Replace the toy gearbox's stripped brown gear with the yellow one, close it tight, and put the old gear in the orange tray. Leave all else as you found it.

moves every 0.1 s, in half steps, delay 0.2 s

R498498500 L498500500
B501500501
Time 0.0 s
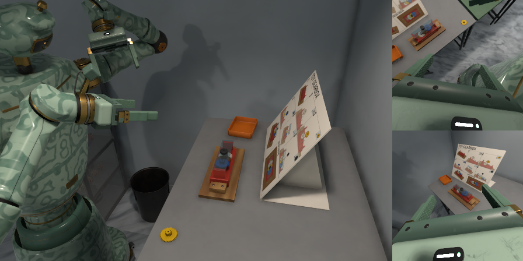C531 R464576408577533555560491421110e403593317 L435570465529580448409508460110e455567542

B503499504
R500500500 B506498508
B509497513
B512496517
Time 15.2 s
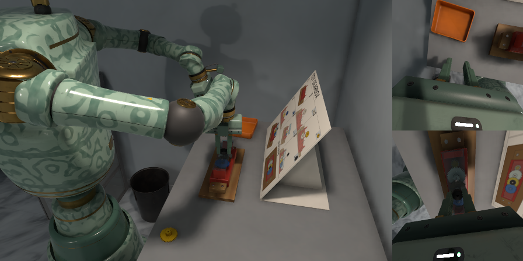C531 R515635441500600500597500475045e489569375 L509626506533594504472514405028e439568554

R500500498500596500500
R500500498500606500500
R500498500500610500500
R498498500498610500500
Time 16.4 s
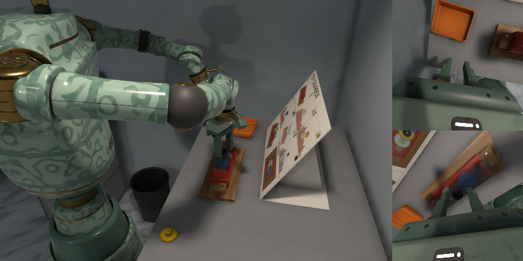C531 R515635441500600500418500443045e491559376 L509626506533594504472514405028e439568554

R498498500498608500500
R498498500500608500500
R498498498500610500500
R500498498500610500500e502476508
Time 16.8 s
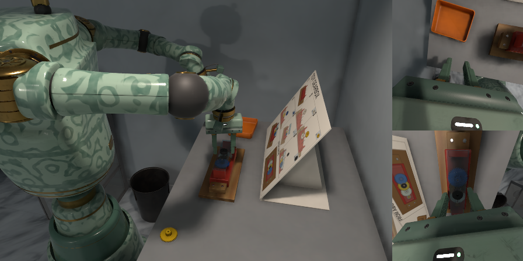C531 R515635441500600500403500523045e492555378 L509626506533594504472514405028e439568554

R500500500500608500500
R500498500500608500500
R498498500500604500500
R500498498500582500500
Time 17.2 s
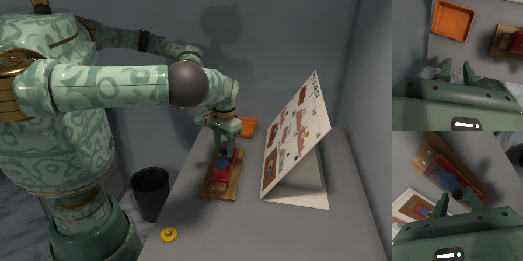C531 R515635441500600500451500587045e492550380 L509626506533594504472514405028e439568554

R498500498500554500460e500484508
R498498500500520500460
R498498500500490500461
R500498498500460500500
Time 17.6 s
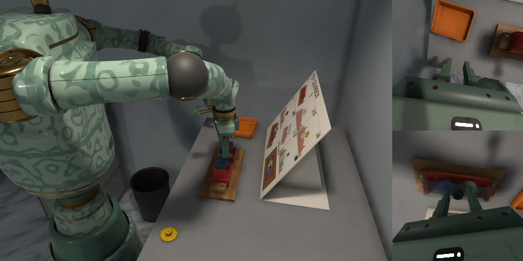C531 R515635441500600500492500600024e492547381 L509626506533594504472514405028e439568554

R500498500500434500500
R500498500500412500500
R500498500500398500500
R500498500500392500500
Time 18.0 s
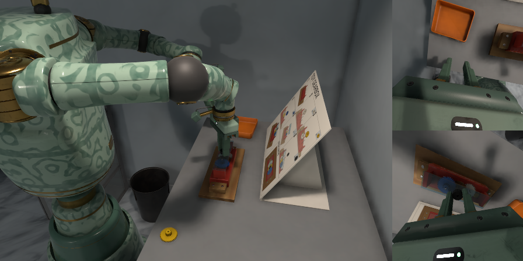C531 R515635441500600500440500580024e492550380 L509625506533594504472514405028e439568554

R500498500500392502500e498516492
R500498500500390502500
R498498500502390502500
R498498500502392502500
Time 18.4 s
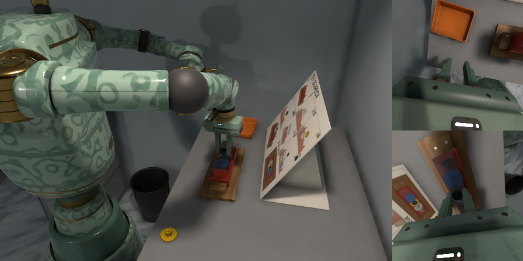C531 R516635441500600499400500509024e492555378 L509625506533594504472514405028e439568554

R498498500500392502500
R498498500500390502500e497514496
R498498500500390502500
R498498500500392502500
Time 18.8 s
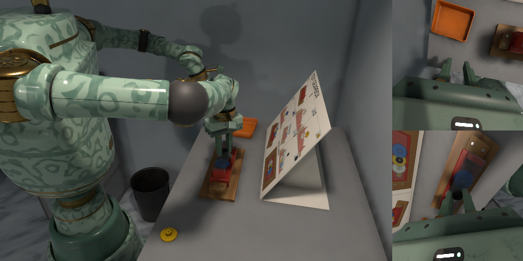C531 R516635441500600500420500441024e491559376 L509625506533594504472514405028e439568554

R498498500500392502500
R498498500500390502500
R498498500500390500500
R498498500502392500500e499508496
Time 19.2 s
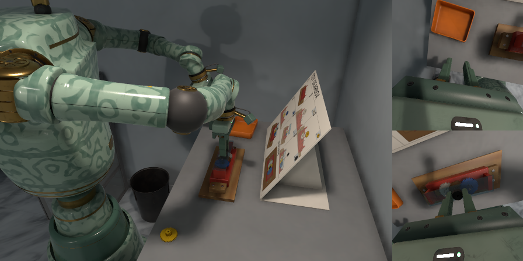C531 R516635441500600500490500401024e490563375 L509626506533594504472514405028e439568554

R498498500502392502500
R498498500500390502500
R498496500502390500500
R498496500502392500500
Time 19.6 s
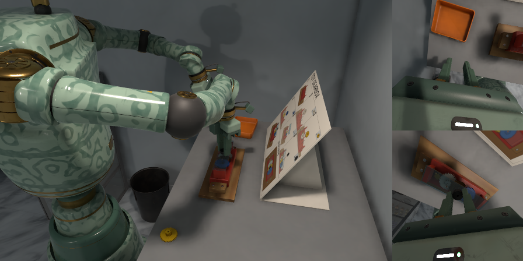C531 R516635441500600499567500426024e490566375 L509626506533594504472514405028e439568554

R498496500500400502500
R498496500500436502500
hold
hold
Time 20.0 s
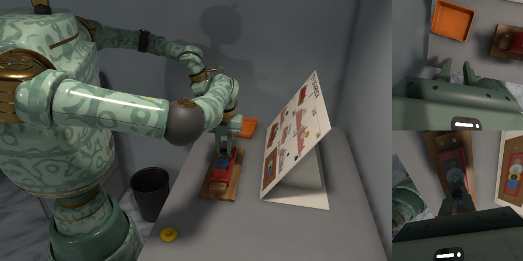C531 R516635441500600500599500485024e489569375 L509625506533594504472514405028e439568554

hold
R498498500500520500522
R498498500500544500500
R498498498500572500500
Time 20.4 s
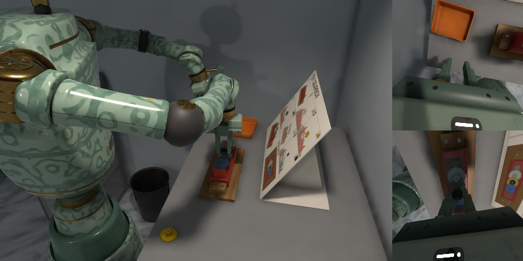C531 R515635441500600500597499475046e489569375 L509625506533594504472514405028e439568554

R500500498500596500500
R500500498500606500500e504482501
R498498500500608500500
R498498500500610500500
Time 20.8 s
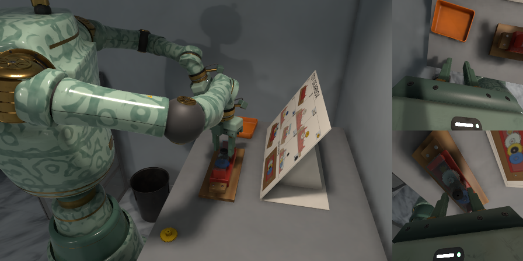C531 R516635441500600500565500424046e489566375 L509626506533594504472514405028e439568554

R500500500500610500500
R500498498500610500500
R498498498500608500500e505478503
R500500498498608500500
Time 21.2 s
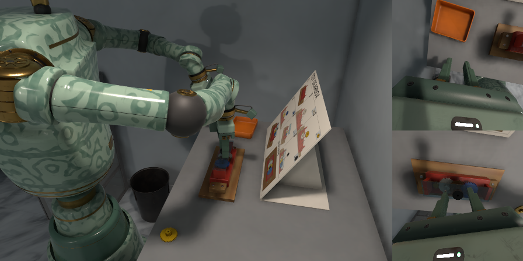C531 R516635441500600500487500401046e490563375 L509626506533594504472514405028e439568554

R500498500498610500500
R498498500500610500500
R498498500500608498500
R500500498500608500500e505478507
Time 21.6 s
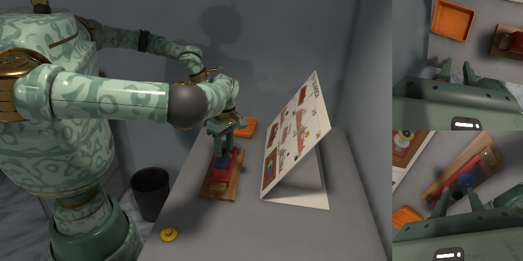C531 R515635441500600500418500443046e491559376 L509626506533594504472514405028e439568554

R500498500500610500500
R500498500498610500500
R498498500498608500500
R498498498500608500500
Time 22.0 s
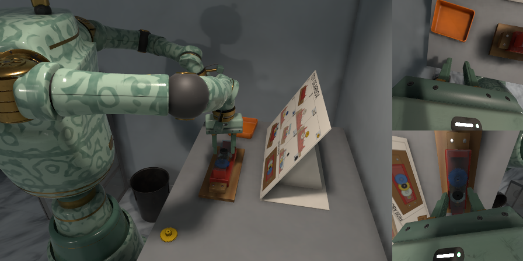C531 R516635441500600500403500523046e492554378 L509626506533594504472514405028e439568554

R498500498500610500500
R500500498500610500500e500474512
R500498500500604500500
R500498500500580500500
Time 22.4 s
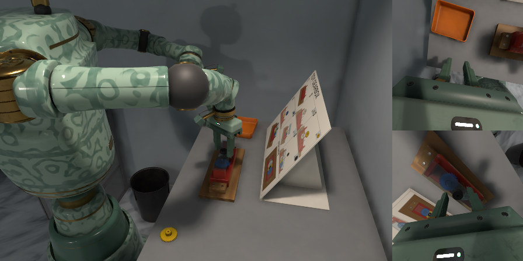C531 R516635441500600500461500592046e492550380 L509625506533594504472514405028e439568554

R498500498500554500460
R498498500500520500460
R498498500500490500460
R500498498500460500477
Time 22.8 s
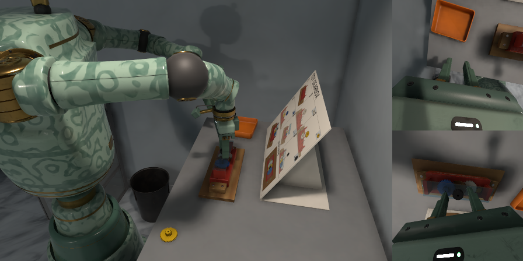C531 R515635441500600500492500600023e492547381 L509626506533594504472514405028e439568554

R500498498500434500500
R500498500500412500500
R500498500500398500500
R500498500500392500500e498516492
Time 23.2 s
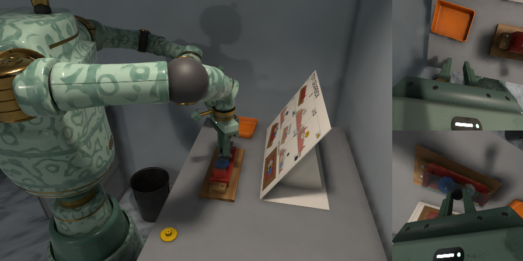C531 R515635441500600500448500586023e492551379 L509626506533594504472514405028e439568554

R500498500502390500500
R498498500502390500500
R498498500500392502500
R498498500500392502500
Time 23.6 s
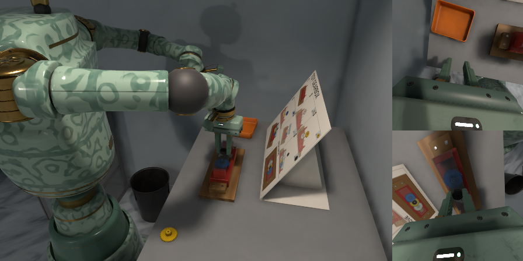C531 R516635441500600500402500520023e491555377 L509626506533594504472514405028e439568554

R498498500502390502500e499516494
R498498500502390502500
R498498500500392502500
R498498500500390500500
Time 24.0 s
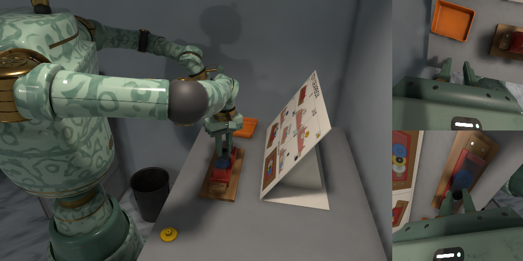C531 R516635441500600500426500433023e491559376 L509626506533594504472514405028e439568554

R498498500500390500500
R498498500500392502500
R498498500500392502500e498512498
R498498500500390500500
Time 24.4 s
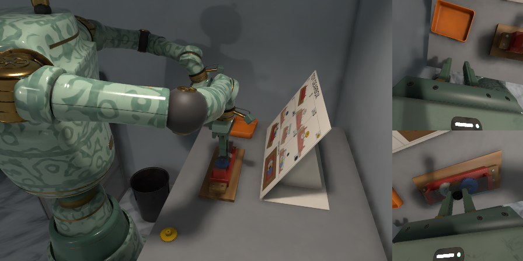C531 R516635441500600500490500401023e490564375 L509625506533594504472514405028e439568554

R498498500502390500500
R498498500502390500500
R498496500500392502500
R498496500500392502500
